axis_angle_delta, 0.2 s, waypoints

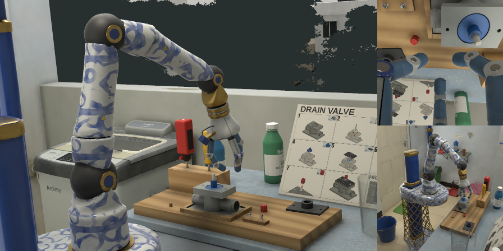R 476 -34 1048, 22 -3 -97, 31 95 4, 39, tips 0 -27 146, 24 13 147, -24 14 147. Base. Camera -616 -1197 1491, 62 76 -20, 76 -64 -7

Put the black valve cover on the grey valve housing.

position: 6.3 -6.0 -1.3; rotation: -0.16 -0.99 -0.04 9.9; gripper: 3.9; thumb: 0.0 0.0 0.0; index: 0.0 0.0 0.0; middle: 0.0 0.0 0.0
base: 0.0 0.0 0.0
